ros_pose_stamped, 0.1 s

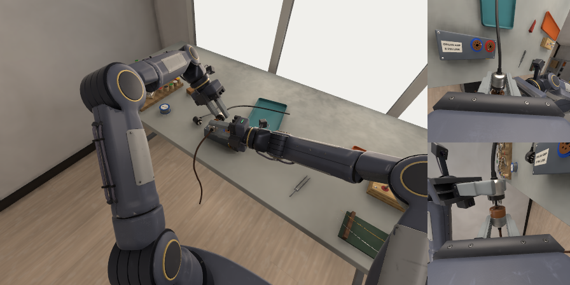R 478 274 172, 0 99 -15, -1 -15 -99, 30. L 548 277 173, 0 -61 -79, -1 -79 61, 30. Camera 43 39 656, 58 31 -75, 47 -88 0
right_pose: {position: {x: 0.4785, y: 0.2743, z: 0.1719}, orientation: {x: -0.757, y: 0.003, z: 0.000, w: 0.653}}
right_gripper: {position: 0.0299}
left_pose: {position: {x: 0.5476, y: 0.2769, z: 0.1728}, orientation: {x: 0.946, y: -0.006, z: 0.004, w: 0.324}}
left_gripper: {position: 0.0299}

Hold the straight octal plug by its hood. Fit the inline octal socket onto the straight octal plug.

right_pose: {position: {x: 0.4786, y: 0.2743, z: 0.1719}, orientation: {x: -0.757, y: 0.003, z: 0.001, w: 0.653}}
right_gripper: {position: 0.0000}
left_pose: {position: {x: 0.5432, y: 0.2770, z: 0.1731}, orientation: {x: 0.946, y: -0.007, z: 0.004, w: 0.324}}
left_gripper: {position: 0.0000}
